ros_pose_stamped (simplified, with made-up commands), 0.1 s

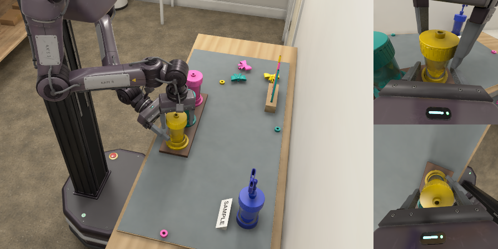R 367 -119 918, 0 -1 -100, -90 -43 1, 83. L 352 -113 873, 87 -32 -36, -35 -94 0, 76. Base. Camera 614 -995 1823, -17 69 -71, 97 24 1
right_pose: {position: {x: 0.3673, y: -0.1193, z: 0.9179}, orientation: {x: 0.847, y: -0.532, z: 0.000, w: 0.004}}
right_gripper: {position: 0.0832}
left_pose: {position: {x: 0.3522, y: -0.1128, z: 0.8732}, orientation: {x: 0.812, y: -0.145, z: 0.556, w: 0.098}}
left_gripper: {position: 0.0764}
base: {forward: 0.0000, left: 0.0000, turn_left: 0.000}

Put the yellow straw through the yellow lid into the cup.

right_pose: {position: {x: 0.3666, y: -0.1190, z: 0.9213}, orientation: {x: 0.928, y: -0.374, z: 0.000, w: 0.004}}
left_pose: {position: {x: 0.3254, y: -0.1016, z: 0.8800}, orientation: {x: 0.812, y: -0.146, z: 0.557, w: 0.098}}
base: {forward: 0.0000, left: -0.0001, turn_left: 0.000}
